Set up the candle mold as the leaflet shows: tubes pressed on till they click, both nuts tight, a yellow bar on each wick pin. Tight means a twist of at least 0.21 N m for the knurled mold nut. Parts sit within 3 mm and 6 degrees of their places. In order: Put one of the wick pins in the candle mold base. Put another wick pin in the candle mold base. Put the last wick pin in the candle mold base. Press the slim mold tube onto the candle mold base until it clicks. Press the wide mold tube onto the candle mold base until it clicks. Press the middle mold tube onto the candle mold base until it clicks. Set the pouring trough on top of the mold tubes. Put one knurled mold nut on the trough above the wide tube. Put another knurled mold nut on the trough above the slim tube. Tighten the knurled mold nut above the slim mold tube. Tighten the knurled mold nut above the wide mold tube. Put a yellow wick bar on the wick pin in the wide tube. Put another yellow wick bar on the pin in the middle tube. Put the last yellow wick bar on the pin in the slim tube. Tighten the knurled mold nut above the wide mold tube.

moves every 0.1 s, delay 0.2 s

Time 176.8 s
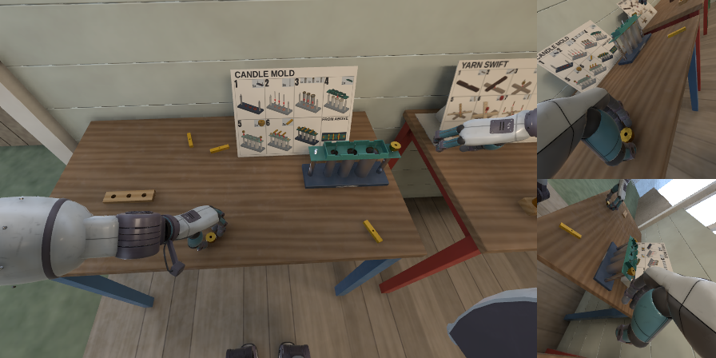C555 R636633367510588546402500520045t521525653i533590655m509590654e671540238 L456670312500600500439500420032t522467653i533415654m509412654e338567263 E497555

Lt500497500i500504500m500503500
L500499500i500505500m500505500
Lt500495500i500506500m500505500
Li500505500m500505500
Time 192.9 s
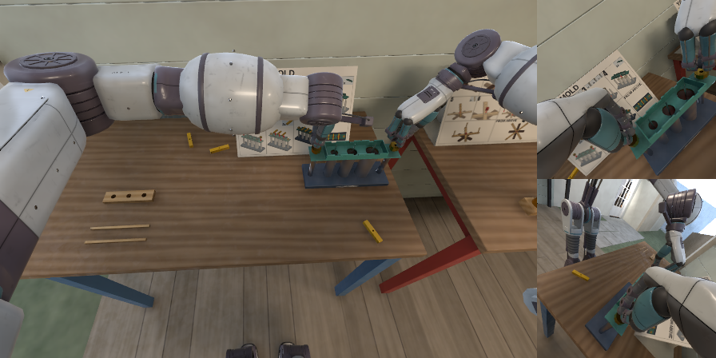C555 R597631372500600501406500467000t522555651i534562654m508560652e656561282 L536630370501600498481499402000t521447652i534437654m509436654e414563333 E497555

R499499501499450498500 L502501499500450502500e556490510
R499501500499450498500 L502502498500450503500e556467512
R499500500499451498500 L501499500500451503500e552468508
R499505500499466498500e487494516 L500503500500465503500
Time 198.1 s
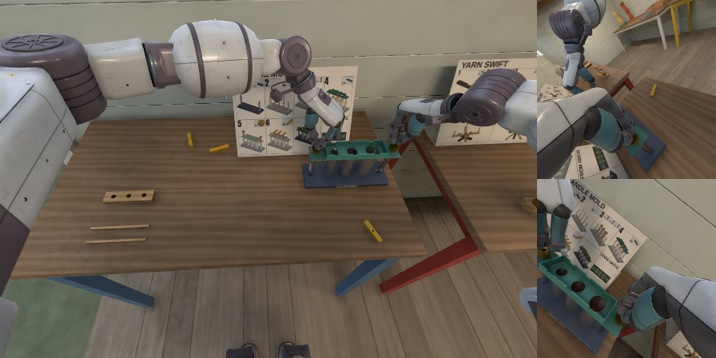C555 R596631372501600499472501596000t522556651i535562654m508560652e667551256 L536630370499600500403499525000t521447652i534437654m509436653e413557333 E497555

R501501501500472501500 L499502500501471499500
R501502501499473501500 L500502499501473499500
R500502501499474501500 L500502499500475499500e496485499
R499501501499474501500 L501501499500475499500e494508497
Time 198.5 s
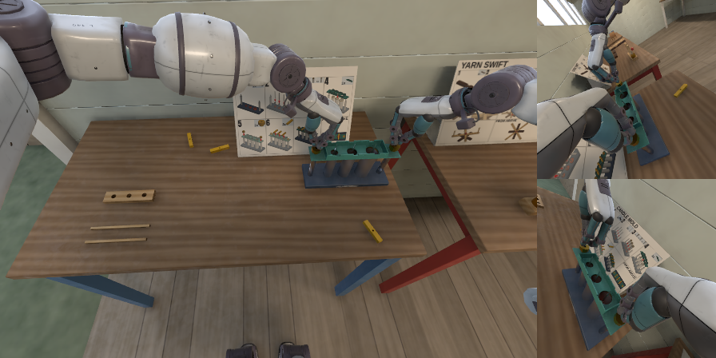C555 R596631372501600500435501576000t522556651i535562654m508560652e667550257 L536630371499600500402499481000t521447652i534437654m509436653e407544333 E497555

R499501500499473501500 L500502499500474500500e491531496
R499500500499468501500 L499501500501469500500e493546495
R499501500499463500500 L499502500501463500500
R499500501499459500500 L501501501501458500500
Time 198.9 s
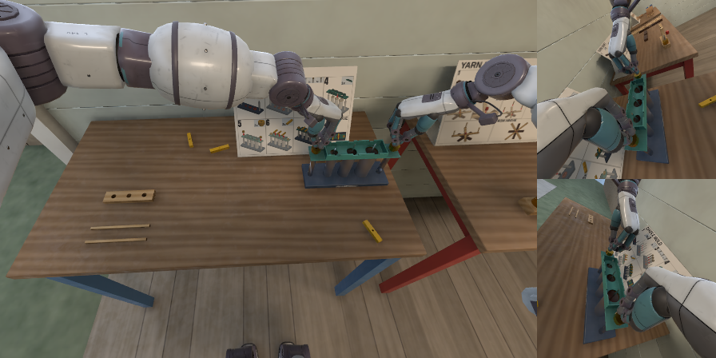C555 R596631372501600500410500544000t522556651i535562654m508560652e665553262 L536630370500600499416499446000t521447652i534437654m509436653e405546332 E497555

R500500501499454500500 L502500501501454501500
R500502501498450500500 L502501500501450501500e537519508
R500501501498448499500 L501501499501447501500
R499500501498447499500 L501501500501446502500e554517509
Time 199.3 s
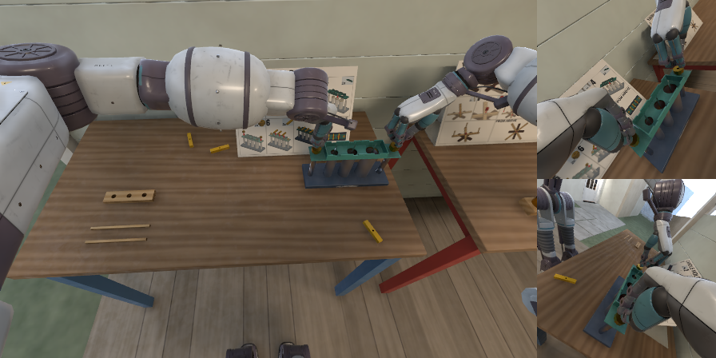C555 R597631372500600501402500482000t522556651i535562654m508560652e660558276 L536630370501600498466499406000t521447652i534437654m509436653e409560332 E497555

R499501501498446499500 L501502499500446503500e558516508
R499500501499446498500e472501538 L501501499500446503500e560496509
R499500501499446498500 L501501498500446503500e559475510
R499501500499452498500e481496524 L501500499501453503500e549481506
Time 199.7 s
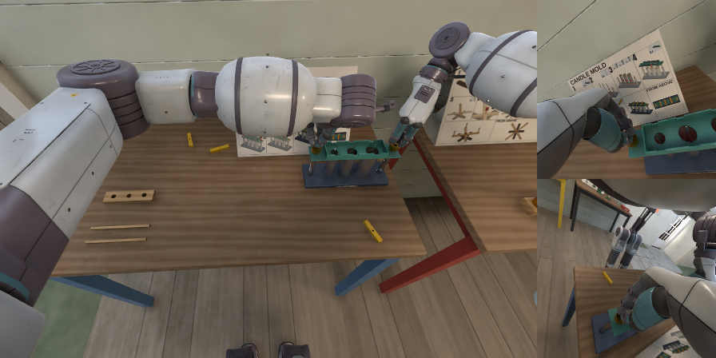C555 R597631372499600501436500423000t522556651i535562654m508560652e648563294 L536630370502600499535498406000t521447652i534437654m509436653e429567335 E497555

R498509499499472498500e489494514 L501508499500473503500
R498512499499498498500e497491506 L500513499499498502500
R499508500500526498500e506493496 L500508500499526501500
R500508500499545499500e514500484 L500508500499545501500e465479503
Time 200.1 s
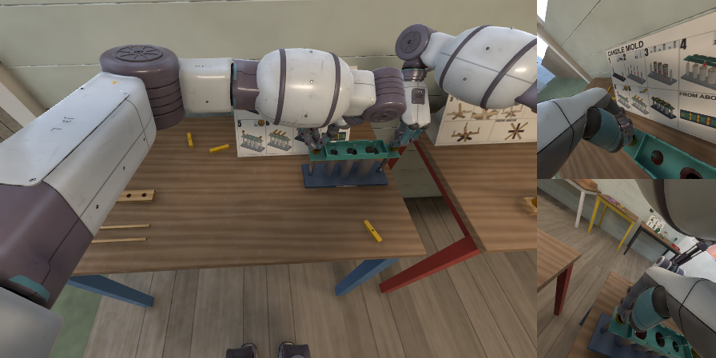C555 R596633373499600500495500400000t522555651i534562654m508560652e641561303 L536632370501600500584499445000t521447652i534437654m509436653e447563337 E497555

R500508501500551501500e520504475 L500508500499551501500e457477501
R501508502500551501500e524507468 L499508500499551501500e453480498
R501508502500552501500 L499509500499552500500e450483496
R500508501501553501500 L499509500499553500500e450485493
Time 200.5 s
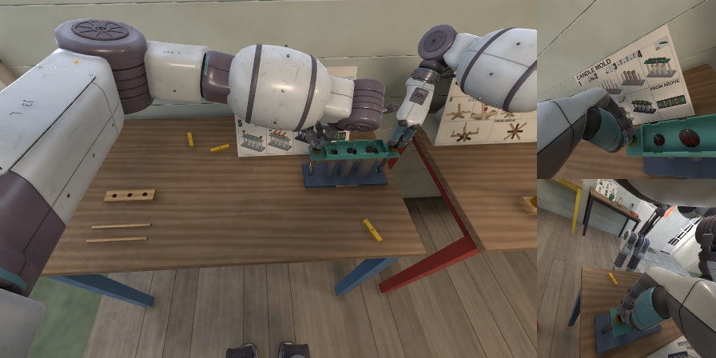C555 R597633373502600500437501422000t522555651i534561653m508560652e646559299 L537632371500600500535500407000t521447652i533437654m509436653e436555339 E497555

R501508502501553501500 L498509501499553500500e453487491
R501508502501552502500 L498509501499552500500e460486491
R501508502501545502500 L498509501499546500500e472486492
R501508501502538501500 L498509501499539500500e484484495
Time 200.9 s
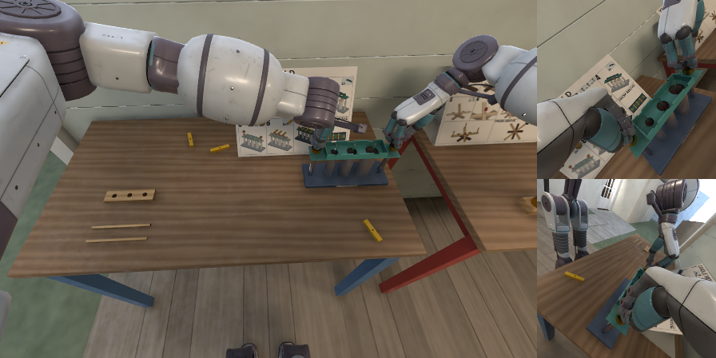C555 R597633373502600498401502489000t521555651i534561653m508560652e657558283 L537632371500600501460501408000t521446652i534437654m509436653e417546336 E497555

R501508502502535501500 L499509501498535500500
R501508501501531501500 L498509502498531500500
R501508501501526501500 L499509502499526500500
R501508502501524501500 L499509502500523501500
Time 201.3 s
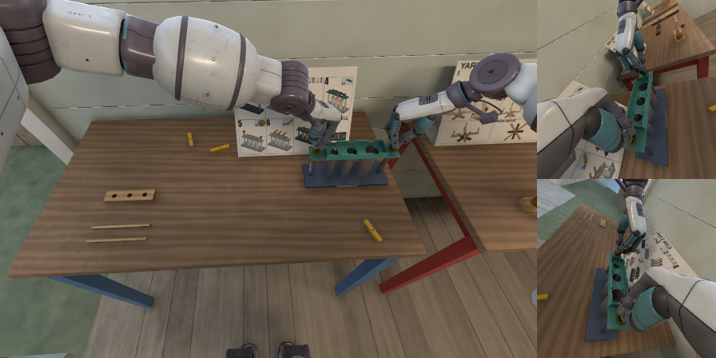C555 R596633373501600499410501544000t521555651i534561653m508560652e664553268 L537632371500600500417501445000t521446652i533437654m509436653e409537334 E497555

R501508502500524500500 L499508502500523501500
R501508501500524500500 L499508503499524501500e497530500
R501508501500525500500 L500508503499526501500e494552498
R501508501500527499500 L500508502500528500500e498562496
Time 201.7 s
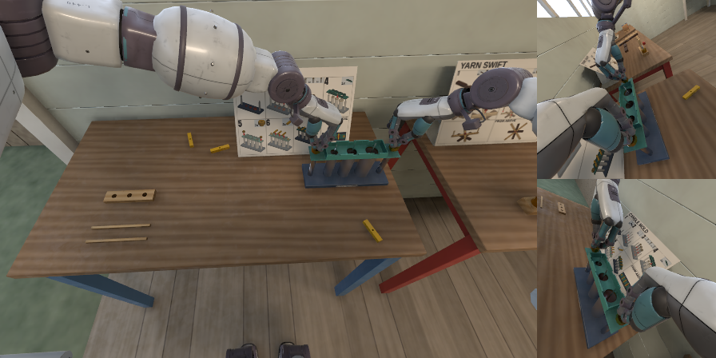C555 R596633373500600499431501573000t521555651i534561653m508560652e667551261 L536631371501600501403501477000t521447652i534437654m509436653e410534334 E497555

R501508502500528499500 L499508502500529500500e505559496
R501508502500530500500 L499508502499529501500e515543499
R501508501500532500500e499511501 L500508502499532501500e524527503
R501508501500534499500e497518505 L500508502500534501500e530516505
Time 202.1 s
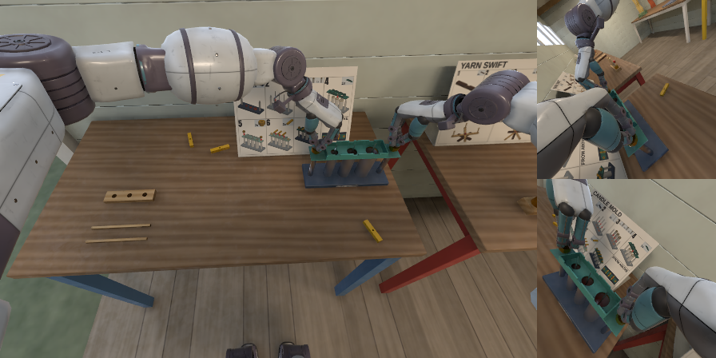C555 R596633373500600499460501592000t521555651i534561653m508560652e668550257 L537632371501600501401501512000t521446652i534437654m509436653e409557333 E497555

R501508501500537499500 L500508502500536501500e536510507
R501508502500542499500 L500509502500542501500e546505509
R501508502500547499500 L500509502500548502500e554501509
R501508502499551499500 L501509502500551502500e559497508
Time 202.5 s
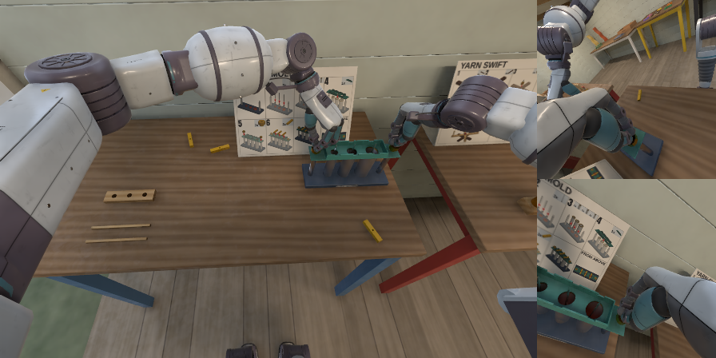C555 R596633373499600500516500599000t521556651i534561653m508560652e667555259 L536632371502600500423501564000t521446652i534437654m509436653e421564335 E497555

R501508502499551499500 L501509502500551502500e558494505
R501508502499535498500 L501508502500534501500e539496502
L501508502500514501500
hold
